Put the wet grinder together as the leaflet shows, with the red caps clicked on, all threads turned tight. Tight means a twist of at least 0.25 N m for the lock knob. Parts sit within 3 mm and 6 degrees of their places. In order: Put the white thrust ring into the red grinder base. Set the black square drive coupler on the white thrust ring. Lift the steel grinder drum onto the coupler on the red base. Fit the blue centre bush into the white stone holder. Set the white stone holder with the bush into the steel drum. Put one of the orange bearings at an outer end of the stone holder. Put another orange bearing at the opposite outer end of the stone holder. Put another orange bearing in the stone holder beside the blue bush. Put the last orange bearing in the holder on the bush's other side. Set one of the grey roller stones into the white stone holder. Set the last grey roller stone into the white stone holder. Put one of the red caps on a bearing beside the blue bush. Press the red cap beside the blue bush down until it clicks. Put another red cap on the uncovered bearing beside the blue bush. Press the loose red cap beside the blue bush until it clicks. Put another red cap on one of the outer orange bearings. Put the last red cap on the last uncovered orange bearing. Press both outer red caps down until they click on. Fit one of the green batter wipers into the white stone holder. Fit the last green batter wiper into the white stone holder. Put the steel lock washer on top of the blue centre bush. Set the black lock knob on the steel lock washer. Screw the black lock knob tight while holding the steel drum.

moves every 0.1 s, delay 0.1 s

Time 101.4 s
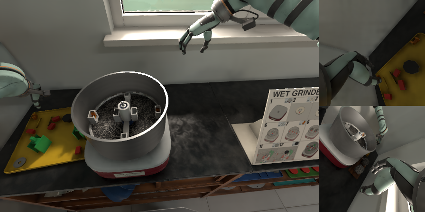C550 R530559362498598521400500490050t512508604i518570605m504571605e594530298 L378609343476596490537499407019t512483605i513439606m505463562e374557254

L456534508499497505500
L459532507499497505500
L470526505
L482519503500498502500
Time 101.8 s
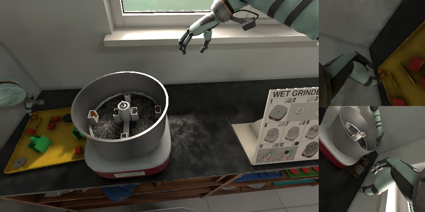C550 R530559362498598521400500490050t512508604i518570605m504571605e594530298 L358624346471594486542499409019t512483605i513439606m505463562e377565258

L493509502
hold
hold
hold
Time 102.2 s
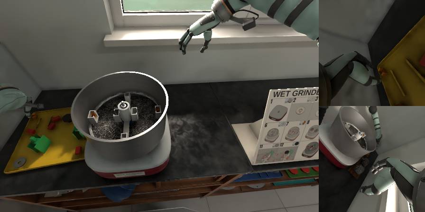C550 R530559362498598521400500490050t512508604i518570605m504571605e594530298 L352630347469594485543499410019t512483605i513439606m505463562e379569260

hold
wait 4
L502497499
hold
L502498499
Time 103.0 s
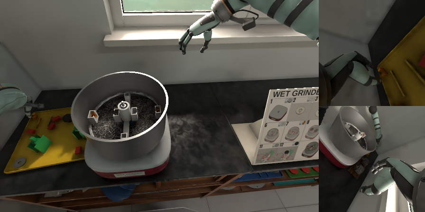C550 R530559362498598521400500490050t512508604i518570605m504571605e594530298 L353630347469594485543500410019t512483605i513439606m505463562e379568260

hold
hold
L500502498500499500500
L500507497501497500500
L500511498
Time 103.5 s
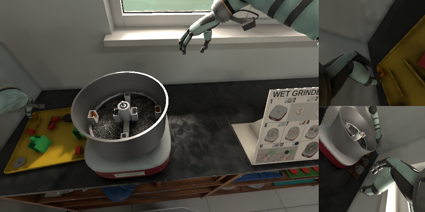C550 R530559362498598521400500490050t512508604i518570605m504571605e594530298 L353631347469594485544500410019t512483605i513439606m505463562e379569260

L501512499
L501507499
hold
hold
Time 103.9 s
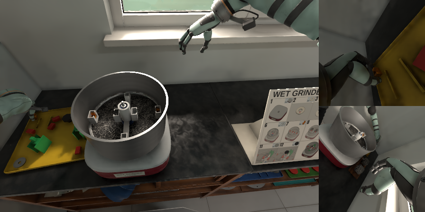C550 R530559362498598521400500490050t512508604i518570605m504571605e594530298 L353635347470594485546500411019t512483605i513439606m505463562e380572261

hold
L501499499t500493500i500506500
L501500499
L501500499t500493500i500507500
Lt500498499i500503499
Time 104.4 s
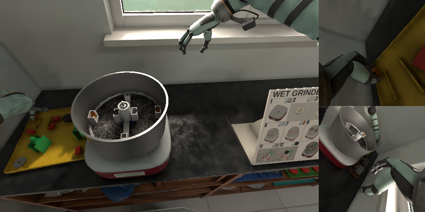C550 R530559362498598521400500490050t512508604i518570605m504571605e594530298 L353636347470594485546500411012t512478605i513443606m505463562e380572261

Lt501495498i501507498
Lt501490497i501510497m500500497
Lt501488497i501511497
L502496499
L505485498m500500497
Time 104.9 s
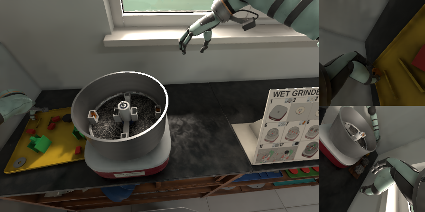C550 R530559362498598521400500490050t512508604i518570605m504571605e594530298 L353636347470594485546500411010t513477604i512445605m505463560e381572261

L510473496500501500500
L523464493500502500500m500500497
L535458490500503500500
L543456488500504500500m500500498e492477493
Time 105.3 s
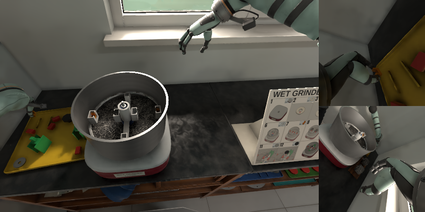C550 R530559362498598521400500490050t512508604i518570605m504571605e594530298 L358627345469594486544501410010t512477604i512445605m505463557e378567258

L547455487499504500500
L548455487499504499500m500500498
L548455487499504499500
L547455488500504500500
